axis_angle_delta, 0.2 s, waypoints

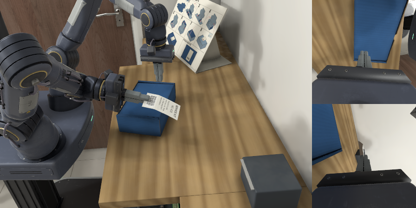R 440 -136 1012, 97 -12 -21, 21 -2 98, 0. L 471 48 981, 0 0 -100, -98 21 0, 0. Base. Camera 563 -882 1507, -10 82 -56, 99 6 -8

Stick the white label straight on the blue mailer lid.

right position: -3.3 4.0 0.0; rotation: 0.00 0.03 -1.00 2.5; gripper: 0.0
left position: 0.0 0.0 0.0; gripper: 0.5
base: 0.0 0.0 0.0
